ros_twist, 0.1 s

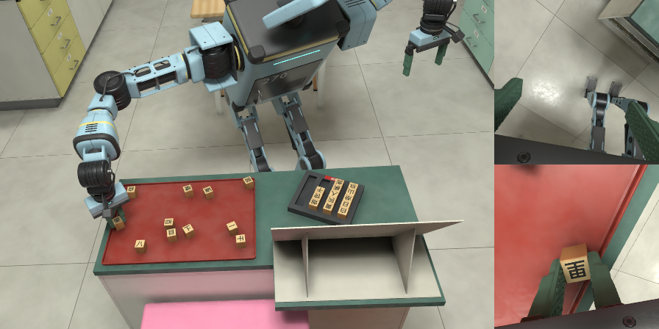R 358 -705 41, -1 0 -100, 17 -99 0, 25. L 413 312 281, 0 0 -100, 0 -100 0, 110. Base. Camera 1286 -592 1056, -67 23 -71, 40 91 -8

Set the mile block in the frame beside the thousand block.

right_twist: {linear: {x: 0.000, y: 0.007, z: 0.117}, angular: {x: 0.00, y: 0.00, z: 0.00}}
right_gripper: {position: 0.000}
left_twist: {linear: {x: 0.000, y: 0.000, z: 0.000}, angular: {x: 0.00, y: 0.00, z: 0.00}}
left_gripper: {position: 0.110}
cmd_vel: {linear: {x: 0.000, y: 0.000}, angular: {z: 0.00}}
